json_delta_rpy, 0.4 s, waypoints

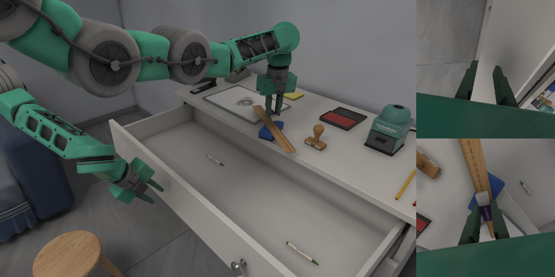R 656 -173 212, 0 0 -100, -87 48 0, 21. L 247 -96 60, 56 -1 -83, 83 1 56, 33. Camera -22 -666 648, 53 65 -54, 77 -64 -1

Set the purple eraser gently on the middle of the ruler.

{"right": {"position": {"x": -0.9, "y": 0.3, "z": -29.6}, "rotation": {"roll": 0.0, "pitch": 0.0, "yaw": -0.5}, "grip": 0.15}, "left": {"position": {"x": -0.2, "y": 0.0, "z": -0.1}}}
